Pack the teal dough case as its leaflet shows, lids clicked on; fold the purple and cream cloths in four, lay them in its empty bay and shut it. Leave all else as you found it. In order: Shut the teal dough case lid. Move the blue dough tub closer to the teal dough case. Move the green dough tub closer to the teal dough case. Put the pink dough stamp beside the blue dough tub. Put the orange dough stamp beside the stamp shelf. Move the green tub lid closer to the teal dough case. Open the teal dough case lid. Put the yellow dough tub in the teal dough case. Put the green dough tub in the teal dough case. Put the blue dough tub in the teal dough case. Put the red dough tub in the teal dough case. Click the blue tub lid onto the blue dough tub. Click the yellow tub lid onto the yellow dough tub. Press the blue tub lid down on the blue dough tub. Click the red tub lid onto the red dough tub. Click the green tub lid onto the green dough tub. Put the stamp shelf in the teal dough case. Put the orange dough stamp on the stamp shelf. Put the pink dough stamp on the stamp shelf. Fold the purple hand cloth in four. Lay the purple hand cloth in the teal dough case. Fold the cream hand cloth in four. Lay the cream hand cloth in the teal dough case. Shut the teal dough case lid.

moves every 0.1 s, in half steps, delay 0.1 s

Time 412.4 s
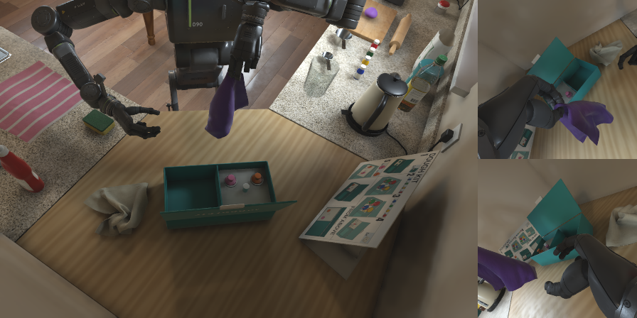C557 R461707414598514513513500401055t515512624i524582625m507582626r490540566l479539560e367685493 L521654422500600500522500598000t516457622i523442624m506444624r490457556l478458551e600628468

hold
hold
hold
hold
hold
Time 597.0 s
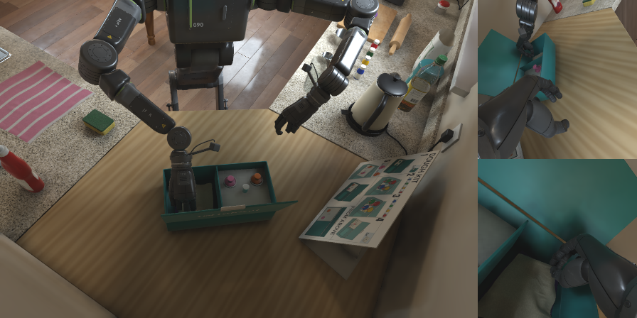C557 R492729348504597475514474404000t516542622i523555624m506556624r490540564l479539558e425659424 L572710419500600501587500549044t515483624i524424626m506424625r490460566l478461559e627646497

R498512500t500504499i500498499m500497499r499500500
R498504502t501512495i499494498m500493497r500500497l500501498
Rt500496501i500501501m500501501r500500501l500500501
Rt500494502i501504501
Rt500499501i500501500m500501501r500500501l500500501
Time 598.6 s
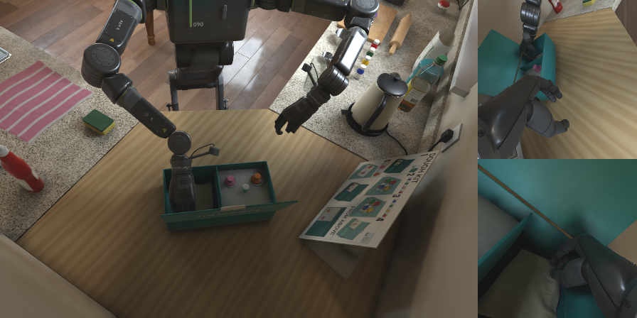C557 R492733348504597475514475404003t515538624i524556625m506556626r490541564l479539559e426661424 L572710419500600501587500549044t515483624i524424626m506424625r490460566l478461559e627646496

R498510502
R498510502r500499501
R498512502
R498510502
R496510502
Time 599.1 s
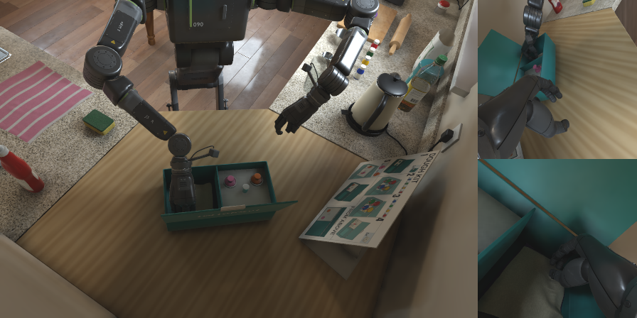C557 R492736348504597475514475404005t515537625i524556625m506556625r490540566l479539559e427663424 L572710419500600501587500549044t515483624i524424626m506424625r490460566l478461559e627646496

R496506500
R496506502
R498504502
R498502502
hold
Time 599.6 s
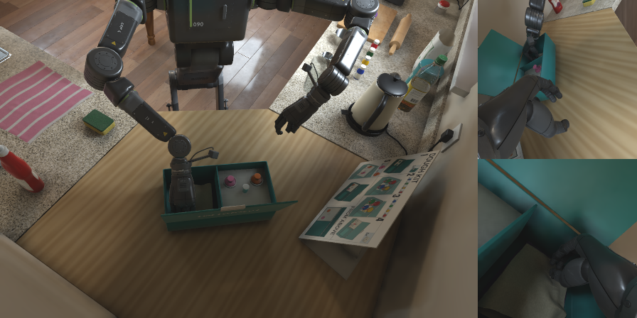C557 R492738348504597475514474404004t515537625i524556625m506557625r490540566l479539559e427665425 L572710419500600501587500549044t515483624i524424626m506424625r490460566l478461559e627646496

hold
Rt500499500
R498498502
R498492502
R498486504t500499500
R498476504
R500468504
R500460504502500500500e494472499
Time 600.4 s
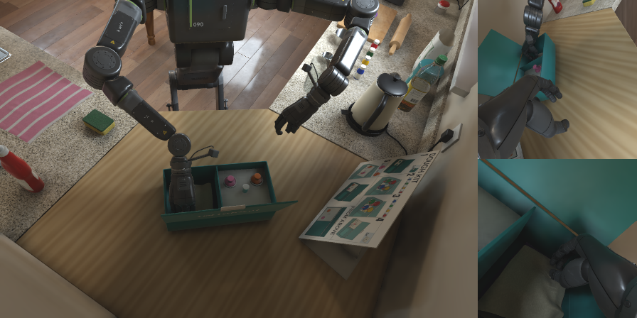C557 R492735348503597475514475404005t515537624i524556625m506557625r490540566l479539559e426664425 L572710419500600501587500549044t515483624i524424626m506424625r490460566l478461559e627646496

R499460506e494470499
R497458508504500500500e494468499
R497460508506500501500
R497458506508500501500
R497462508508500501500
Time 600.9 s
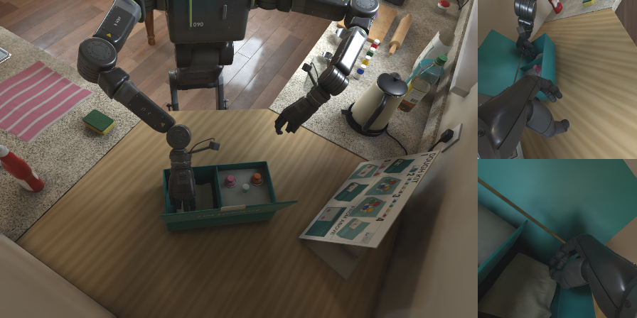C557 R492726349503597478514478404005t515537624i524556625m506557625r490540566l479539559e424657424 L572710419500600501587500549044t515483624i524424626m506424625r490460566l478461559e627645497

R495458507508500501500
R495458509508500501500
R495458509510500501500
R495460509510500501500
R495458507510500501500e500472502
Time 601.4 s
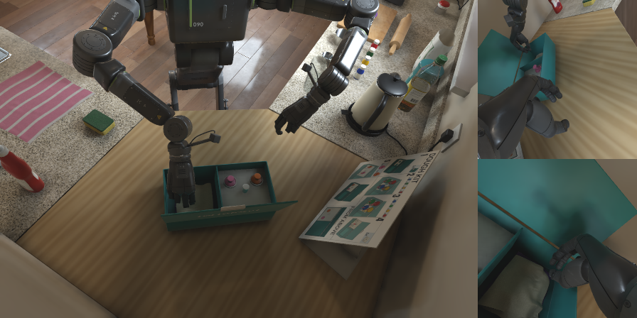C557 R491717351502599485514485402005t515537624i524556625m506557625r490540566l479539559e423651425 L572710419500600501587500549044t515483624i524424626m506424625r490460566l478461559e627646496

R493460507508500501500t500497500i500503500m500503500e498468504
R493460509506500501500
R493460509506500501500t500496500i500505500m500505500
R493460507506500501500t500494500i500506500m500506500
R491458507506500501500t500496500i500504500m500504500
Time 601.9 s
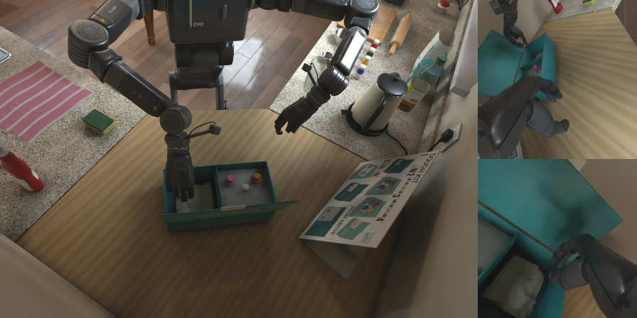C557 R490708353501600491514491401013t515533624i524561625m506561625r490540566l479539559e422645425 L572710419500600501587500549044t515483624i524424626m506424625r490460566l478461559e627646496

R489460507506500501500t500492500i500507500m500507500
R489462507506500501500t500496500i500503500m500503500
R491464505t500492500i500508500m500508500
R493470505504500500500t500497500i500503500m500503500
R493478505t500494500i500506500m500506500
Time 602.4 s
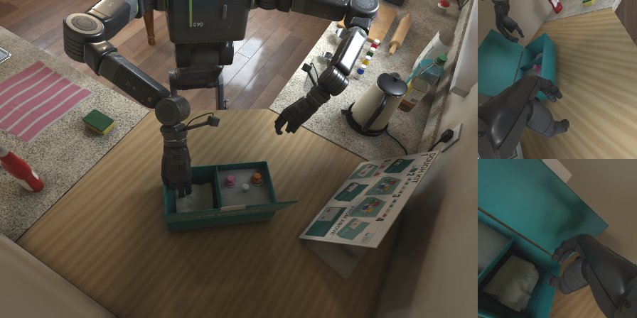C557 R489700354501600495514495401031t515524624i524570625m506570625r490540566l479539559e420641426 L572710419500600501587500549044t515483624i524424626m506424625r490460566l478461559e627646496

R494484503
hold
hold
hold
R500490504502500500500
R503478504t501499500i500501500m500501500
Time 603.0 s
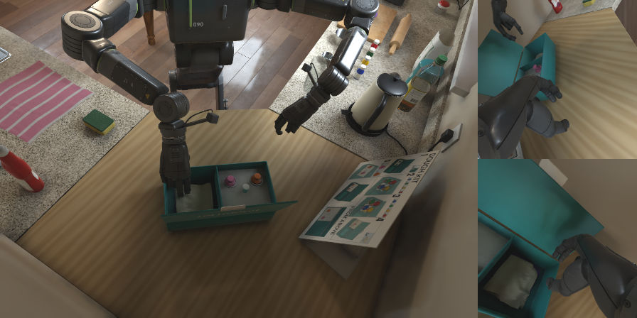C557 R488697354501600496514496401040t514520624i524574625m506574625r490540566l479539559e420640427 L572710419500600501587500549044t515483624i524424626m506424625r490460566l478461559e627646496

R507462507
R511452509502500500500t500498500i500501500m500501500e514474502
R517442510t500499500i500501500m500501500
R521436511504502500500t500499500i500501500m500501500
R527436511t500499500i500501500
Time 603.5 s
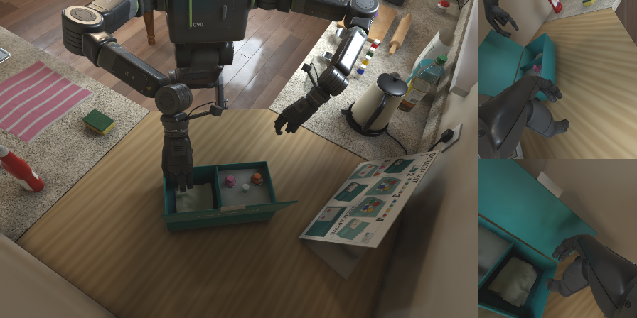C557 R490689355500600498514498401042t515518624i524575625m506575625r490540566l479539559e422635427 L572710419500600501587500549044t515483624i524424626m506424625r490460566l478461559e627646496

R529438512504502500500t500498500i500502500m500501500
R531440510i500501500m500501500
R533444510i500502500m500502500
R537446511502500500500t500499500i500501500e540472503
R541448511t500499500i500501500
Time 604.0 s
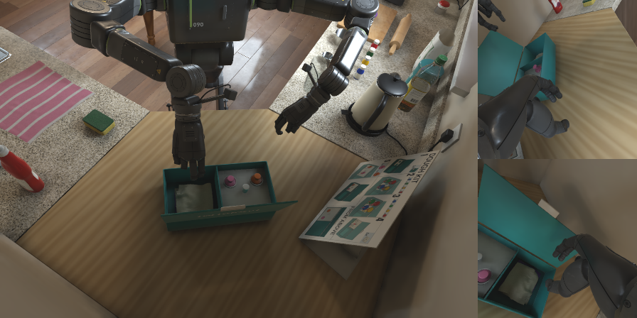C557 R497675357500600500513500401046t515516624i524577625m507577626r490540566l479539559e428629428 L572710419500600501587500549044t515483624i524424626m506424625r490460566l478461559e627646496

R545450510t500499500i500501500m500501500
R547456510t500498500
R547460510t500499500i500501500
R543466509t500499500i500501500m500501500
R533474508
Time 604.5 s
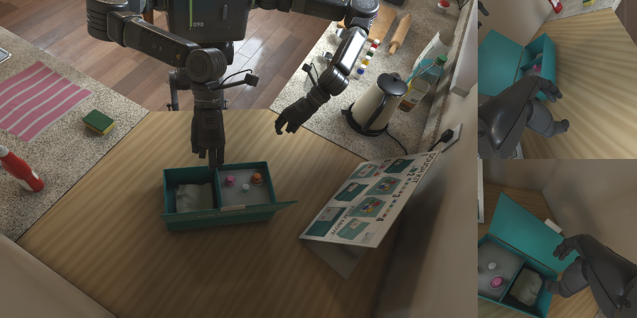C557 R509665359500600501513501401049t515515624i524578625m507579626r490540566l479539559e439624428 L572710419500600501587500549044t515483624i524424626m506424625r490460566l478461559e627646496

R524482505
R512488503
hold
hold
hold
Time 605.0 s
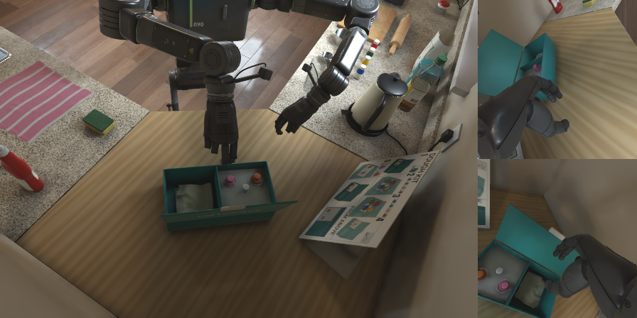C557 R514661360500600501513501401050t515515624i524579625m507579626r490540566l479539559e445623429 L572710419500600501587500549044t515483624i524424626m506424625r490460566l478461559e627646496

hold
hold
B507500500
B519500500
B533500500
B543500499
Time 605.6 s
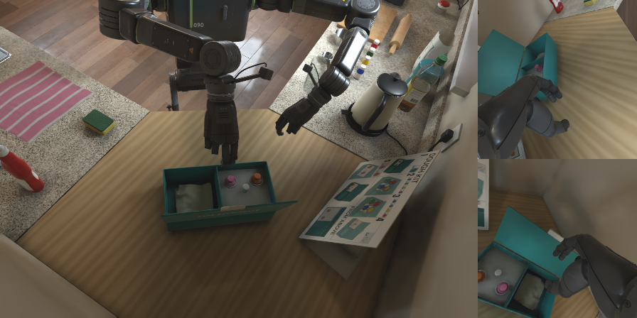C557 R515660358500600500513500401050t515515624i524579625m507579626r490540566l479539559e446623426 L572709416500600500587500549044t515483624i524424626m506424625r490460566l478461559e627646493

B548500499
B547500499
B541500500
B531500500
B517500500
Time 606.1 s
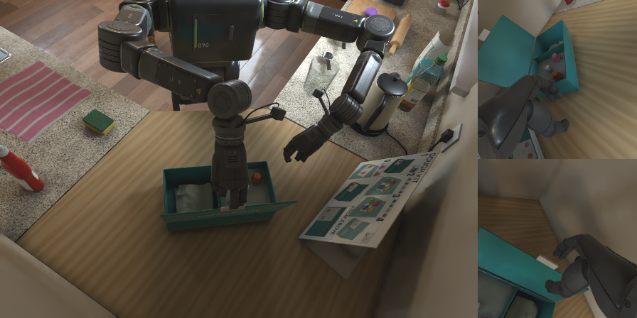C557 R520662331500600501513501401050t515515624i524579625m507579626r490540566l479539559e450623403 L577711391500600501588500548044t515483624i524424626m506424625r490460566l478461559e632646471

hold
hold
R497498506
hold
hold
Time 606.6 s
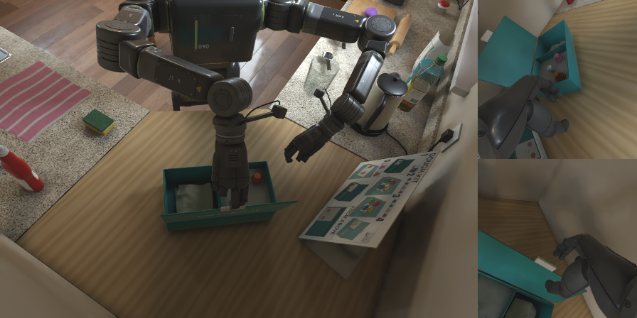C557 R520660332500600500513500401050t515515624i524579625m507579626r490540566l479539559e451623400 L577709391500600500588500548044t515483624i524424626m506424625r490460566l478461559e633645468

hold
hold
hold
hold
hold
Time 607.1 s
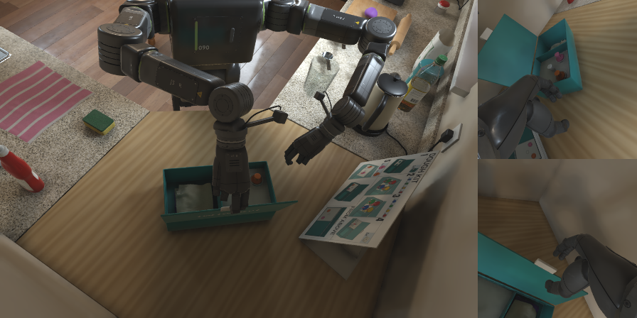C557 R520661331500600501513501401050t515515624i524579625m507579626r490540566l479539559e451623399 L578710389500600501588500548044t515483624i524424626m506424625r490460566l478461559e633646467

hold
R498502496
R501504492t500501500i500499500m500499500
R501506488
R502506486
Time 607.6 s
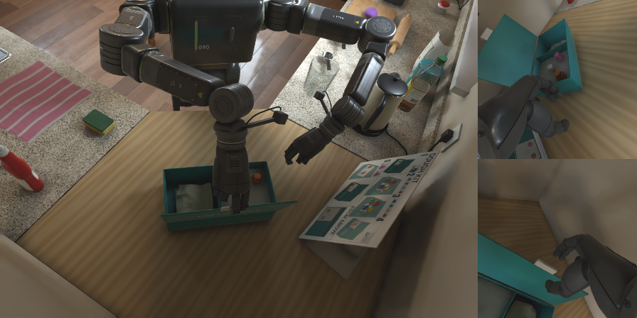C557 R521662330500600501513501401049t515515624i524579625m507579626r490540566l479539559e452624399 L578710389500600501588500548044t515483624i524424626m506424625r490460566l478461559e633646467

R502510482t501505500i500498500m500497500
R502514482498500500500t500502500m500498500
R502518484t500505499i500497499m500497499
R501518490t500501500i500497500m500498500
R499520494t500504500m500497500
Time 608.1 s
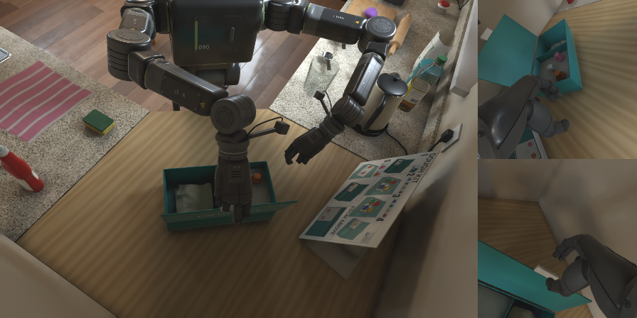C557 R522665325500600500513500401041t515520624i524575625m507576625r490540566l479539559e456626398 L578710390500600501588500548044t515483624i524424626m506424625r490460566l478461559e633646467

R498520500t500500501
R496522502t500503500i500498500m500498500
R498522504t501511498i499493499m500494498r500500498l500501498
R498524504t500501500i500499500m500499500r500500501l500501500
R498522504t500507498i500496499m500496499r500500499l500500499
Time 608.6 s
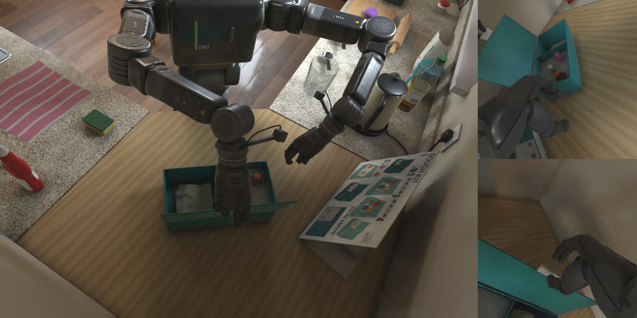C557 R522671325500600500513500401029t516527623i523570625m507570624r490540565l479539558e455629397 L578710390500600501588500548044t515483624i524424626m506424625r490460566l478461559e633646467

R496516504t499496501i501500500m500500501r500500501l500500501
R496510504t500503500i500498500m500499500
Rt500496501i500501501m500501501
R498502504
hold
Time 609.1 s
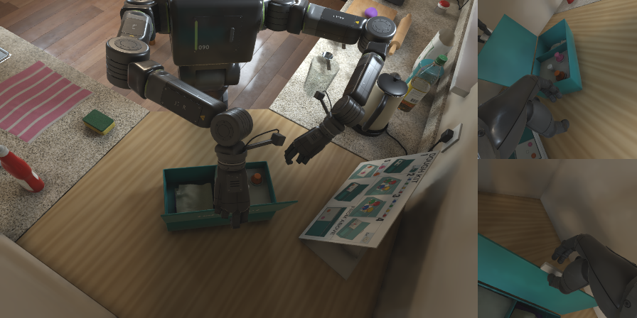C557 R522674325500600500513500401029t515526624i524570625m507570625r490540566l478539559e454631397 L578710390500600501588500548044t515483624i524424626m506424625r490460566l478461559e633646467

hold
hold
R495496507i500499500
R494494513498500500500
R494490519494502499500t500505499i500497499m500497499
R493490525494502499500t500502500i500499500m500498500e479482506
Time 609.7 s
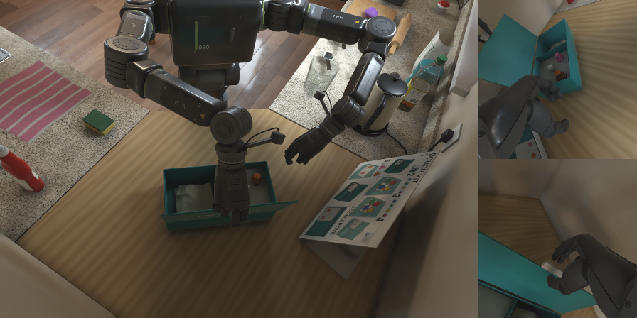C557 R522674326500600499513499401031t515524624i524569626m507570625r490540566l478540559e453631397 L578710390500600501588500548044t515483624i524424626m506424625r490460566l478461559e633646467

R492492531492500497500t500505499i500497499m500497499
R494492537492500497500t500499500i500501500m500501500
R493494539490500499500i500501500m500501500
R493494541490500499500t500497501
R491496541492500499500
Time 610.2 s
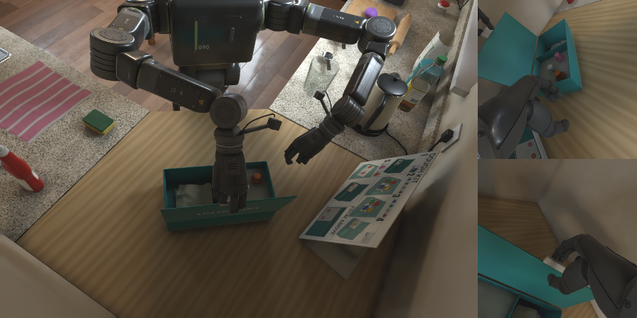C557 R521673334501600492512492401028t515526624i524569625m507569625r490540566l478540559e446627398 L578710390500600501588500548044t515483624i524424626m506424625r490460566l478461559e633646467

R491498539492500499500
R493500539492500499500
R493500539490500499500
R493500539490500499500e481486508
R491502539490500499500e483486508
